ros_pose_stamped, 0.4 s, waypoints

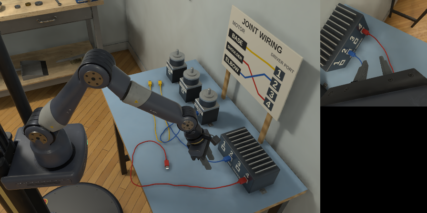R 663 -137 120, 42 -20 -89, -43 -90 -1, 36. Base. Camera 410 -776 1040, 7 72 -69, 100 -10 1
pose: {position: {x: 0.6632, y: -0.1373, z: 0.1197}, orientation: {x: 0.947, y: -0.217, z: 0.231, w: 0.050}}
gripper: {position: 0.0359}
base: {forward: 0.0000, left: 0.0000, turn_left: 0.000}

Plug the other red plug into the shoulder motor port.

pose: {position: {x: 0.5875, y: -0.0919, z: 0.0980}, orientation: {x: 0.849, y: -0.475, z: 0.204, w: 0.113}}
base: {forward: 0.0001, left: 0.0000, turn_left: 0.000}
